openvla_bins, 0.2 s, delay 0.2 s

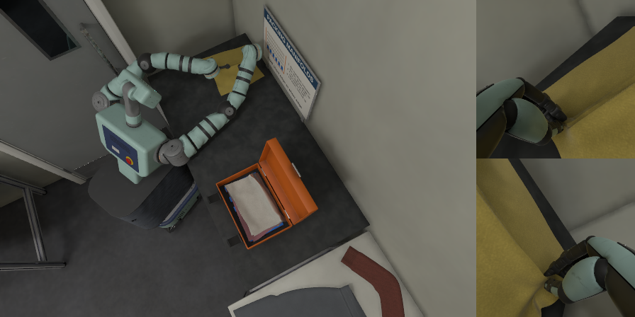R 53 -525 1543, 21 22 95, -40 -87 29, 0, tips 11 37 102, 18 47 105, 3 46 104. L -117 -465 1533, 22 21 95, 40 87 -28, 0, tips 8 -40 101, 17 -46 104, 3 -53 104. Base. Camera 1319, -7 -33 -94

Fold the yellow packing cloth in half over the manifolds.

128 127 128 128 128 128 0 128 128 128 128 128 128 128 128 128 128 128 127 128 128 128 0 128 128 128 128 128 128 128 128 128 128 128 128
